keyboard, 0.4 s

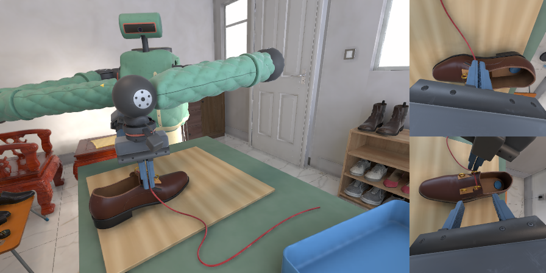R -208 217 521, 13 77 -62, -63 -42 -65, 60. L -150 258 432, -1 100 4, -93 0 -36, 3. Base. Camera 344, -2 32 95, 100 5 0

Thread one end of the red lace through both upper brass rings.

L> a2 r8 w3 k5 q5 l2 z3
